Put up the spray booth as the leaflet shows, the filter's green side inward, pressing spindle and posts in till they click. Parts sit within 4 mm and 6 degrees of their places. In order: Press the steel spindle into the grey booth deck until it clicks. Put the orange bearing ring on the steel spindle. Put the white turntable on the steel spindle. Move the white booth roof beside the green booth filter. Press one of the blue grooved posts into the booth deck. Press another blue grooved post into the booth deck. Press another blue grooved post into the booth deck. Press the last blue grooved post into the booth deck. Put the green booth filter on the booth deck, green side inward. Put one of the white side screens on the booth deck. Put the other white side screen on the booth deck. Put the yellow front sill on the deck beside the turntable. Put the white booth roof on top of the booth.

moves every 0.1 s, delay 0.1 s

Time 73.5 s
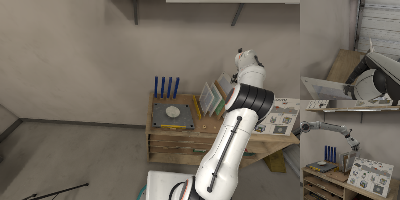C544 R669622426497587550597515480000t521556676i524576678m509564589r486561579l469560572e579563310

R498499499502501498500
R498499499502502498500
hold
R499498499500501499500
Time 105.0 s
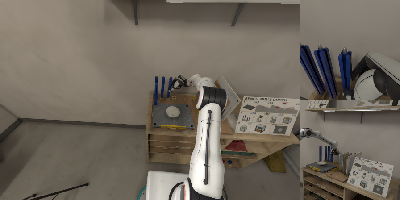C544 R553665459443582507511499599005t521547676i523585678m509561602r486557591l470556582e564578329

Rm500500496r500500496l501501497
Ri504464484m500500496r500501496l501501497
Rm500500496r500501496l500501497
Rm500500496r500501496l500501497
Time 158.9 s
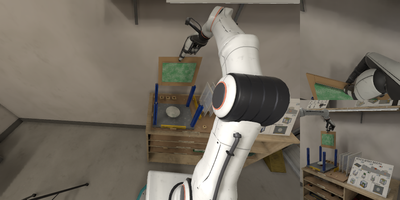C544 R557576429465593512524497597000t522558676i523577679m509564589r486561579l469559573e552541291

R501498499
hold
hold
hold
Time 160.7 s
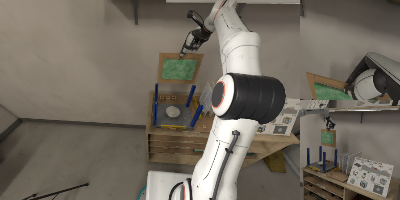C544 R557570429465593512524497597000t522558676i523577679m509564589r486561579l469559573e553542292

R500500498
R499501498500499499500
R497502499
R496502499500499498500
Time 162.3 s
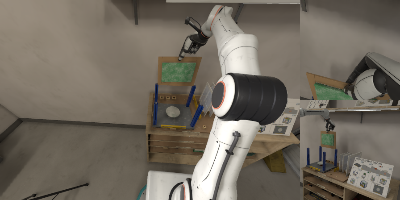C544 R556576429465593511522497598000t522558676i523577679m509564589r486561579l469559573e552541292

R504503498500500502500
R503504499
R502504499
R501504498t508534485
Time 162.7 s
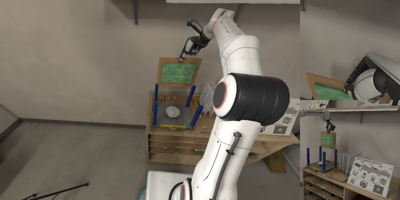C544 R558578429463592511522497598000t522558676i523577679m509564589r486561579l469559573e553541291

R501503498
hold
R500500499
hold
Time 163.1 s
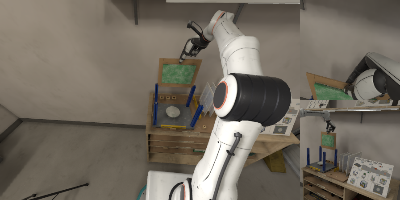C544 R558579429463592511522497598000t522558676i523577679m509564589r486561579l469559573e553541291

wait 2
R500501498
R500504498
R500509499
R501514499
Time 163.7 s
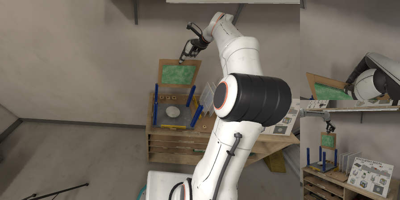C544 R558580429463592511522497598000t522558676i523577679m509564589r486561579l469559573e553541291

R500522499
R500528498500501500500
R500535498
R501538498
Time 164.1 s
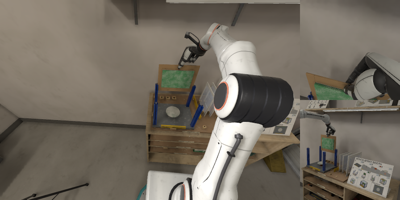C544 R558592429463592510522498598000t522558676i523577679m509564589r486561579l469559573e553540290

R501540498
R501540498
R500540498
R500539498
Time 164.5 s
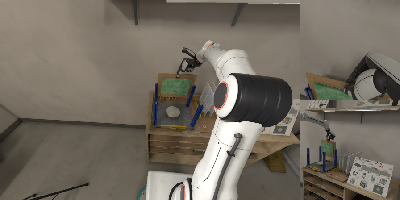C544 R558610429463592511522497598000t522558676i523577679m509564589r486561579l469559573e553540290

R500539497
R500538497
R500533497
R500526497
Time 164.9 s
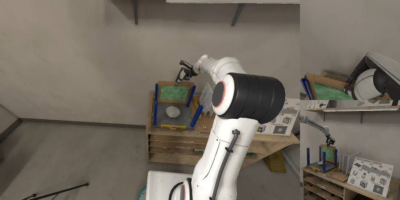C544 R558627429463592511522497598000t522558676i523577679m509564589r486561579l469559573e553542293

R501518498
R500512498
R500507497
R500503497
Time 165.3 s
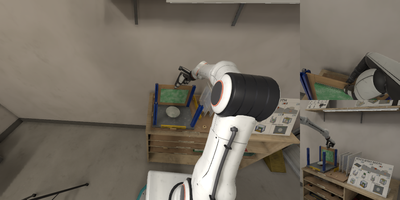C544 R558634429463592511522497598000t522558676i523577679m509564589r486561579l469559573e554543295

R500502497
Rt508533486
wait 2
R500501498t504517494i503479492
R500500498500500500500t500499500i500499500
R500499498i500501500
Rt500499500i500501500
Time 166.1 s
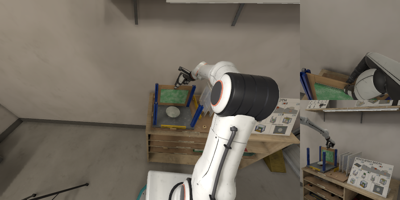C544 R558634430463592511522497598000t521557676i523578679m509564589r486561579l469559573e554543295

Rt501498500i500501499
Rt501497500i500501499
Rt500491500i499507499m500499506r500500504l501498503
Ri499508499r500498505l501497505
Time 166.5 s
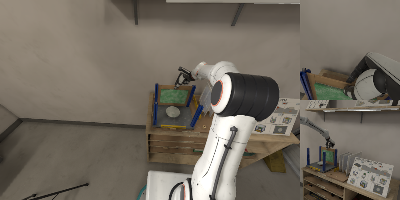C544 R558634429463592511522497598000t522555676i523581679m509564589r486561579l469559573e554543295

Ri499506499m500499510r500497510l501497508
Ri500501500m500500506
R500497499i500498500m500502505r500500505l500500504
R500494499m500500503r500500503l500500503
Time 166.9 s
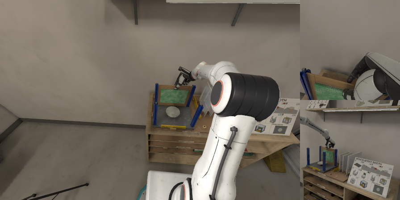C544 R558634430463592511522497598007t521547676i522588678m509562599r486557589l470556581e554543295

R502490499500501500500m499500503r500500503
R504488499500503500500l501500502
R508485498500505500500m500500502
R512483497500507500500m500499502
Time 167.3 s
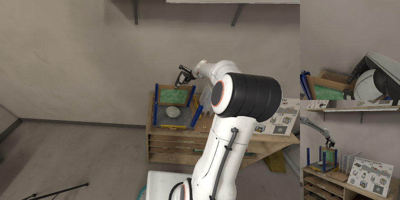C544 R559631430463592512524497597006t522547676i522586678m509563603r486558593l469556584e554542294

R516483497500509500500t500501500m500499502
R520485497500512500500t500506499i500495499m500500499r500500499l500500499
R525487496500515500500t500501500i500499500m500500501r500499501l501500500
R528490495499517500500t501506498i501494498m500500498r500500498l500500498
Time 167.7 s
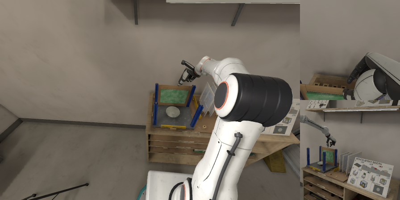C544 R566624429465592517537497593003t522549676i522585678m509562605r486558593l470556584e553540290

R529491495499518500500t500497501i500502501m500500501r500500501l500500501
R529492496499518500500i499503501m500500501r500500501
R529493496499518499500
R529493496499518499500
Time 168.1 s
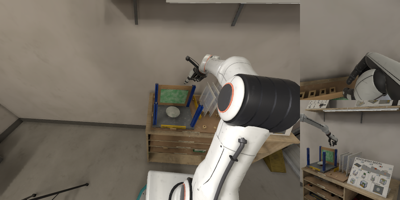C544 R578620428469592525561499579003t522549676i523584678m509562605r486557593l469556584e553539287

R528494495499518499500
R528497495499518500500
R528500496499519500500
R529503496498519499500
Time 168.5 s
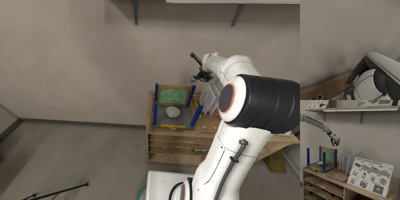C544 R591618426476592532580500560005t522548677i522585678m509562605r486557594l469556585e553539286

R528505496498518499500
R528508496499518499500
R527509497499518499500
R528510497498519499500
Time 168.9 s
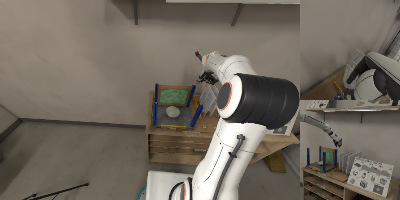C544 R604620425485592536593501536005t522548677i522586678m509562605r486557594l469556585e554540290

R528510496498519500500
R528510496499519500500
R527510496499518499500
R524510497499516499500
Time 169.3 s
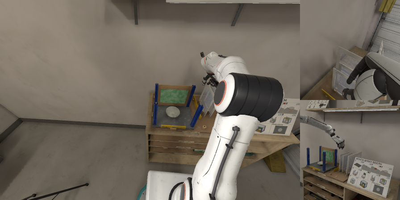C544 R617624424495592538600502508005t522548677i522586678m509562605r486557594l469556585e557544296

R521508497499514500500
R517506498499512500500
R513505498499509499500
R509504498499506499500
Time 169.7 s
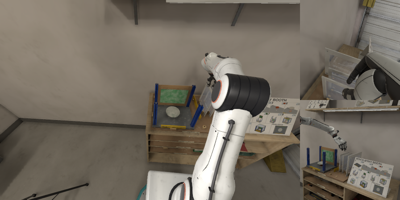C544 R627627423503593538599503486005t522548677i522586678m509562605r486557594l469556585e559549303

R505501499500503500500
R501500499500501500500
hold
hold
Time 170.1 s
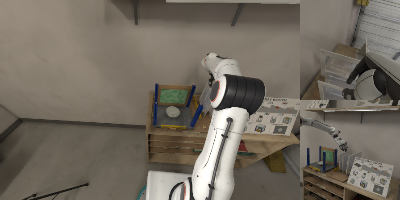C544 R630629423505593537598502480005t522548677i522586678m509562605r486557594l469556585e560550305

R500499499
R500500499
R500503500
R501507501500501500500
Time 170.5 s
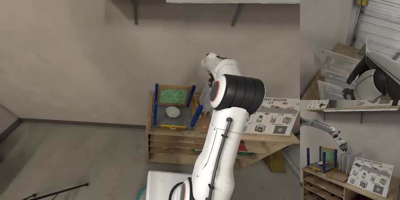C544 R630629423505593537598502480005t522548677i522586678m509562605r486557594l469556585e560550305

R501511503
R501514503501500500500
R501515502
R501514500501501500500
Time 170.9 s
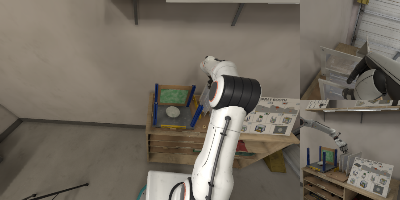C544 R630635424505593537598502480005t522548677i522586678m509562605r486557594l469556585e561552307

R500511500
R499508499
R499504499
R500501499
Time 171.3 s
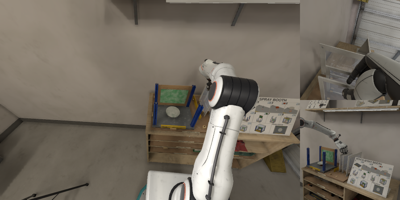C544 R631639425506592538598502479005t522548677i522586678m509562605r486557594l469556585e561554309

hold
Rt500503500i500498500
Rt500506500i501495500
Rt500506500
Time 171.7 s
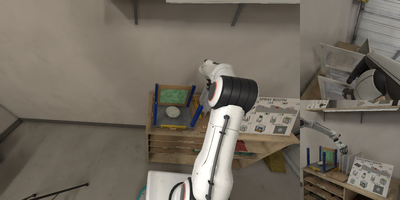C544 R631640425506592538598502479003t522549677i522584678m509562605r486557594l469556585e561554309

Rt500505500i501495500
Rt499505500i500495500
Rt499505500i500495500
Rt500505498i500495498
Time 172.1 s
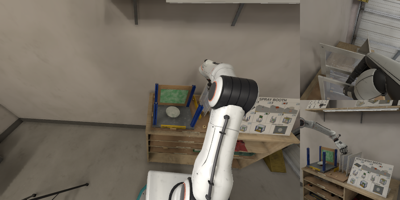C544 R631640425506592538598502479000t521555677i523579679m509562605r486557594l469556585e561554309

Rt502518493i503482493m500500497r500500497l501500497
Rt504531486i506470486m500499495r500500496
Rt505536484i507466483r500500496l501501496
Ri507465483m500500495r500500496l501501496
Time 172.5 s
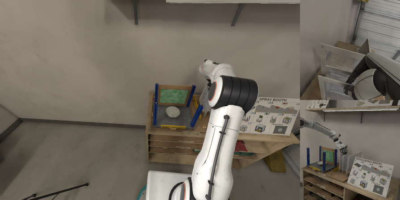C544 R631640425506592538598502479000t521557676i523577678m509561602r486557591l470556582e561554309

Rm500500495r500500496
Rm500500496r500501496l501501497
Rm500500496r500501496l500501497
Rm500500496r500501496l500501497
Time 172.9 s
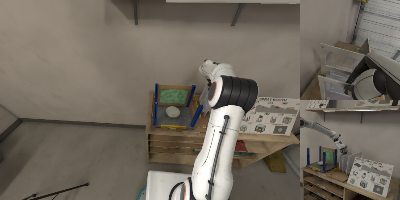C544 R631640425506592538598502479000t521557676i523577678m509561596r486558586l470557577e561554309

Rm500500496r500501496l500501497
Rm500501496r499501497l500501497
hold
R499498499m500501497r499502498l500501498
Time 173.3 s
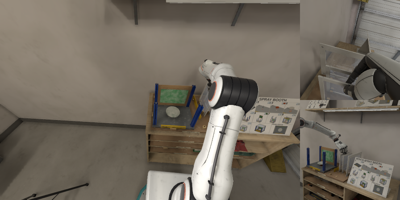C544 R631640425506592538598502479000t521557676i523577678m509563591r486559581l469559573e561554309

hold
R499499499
hold
hold
R500496499
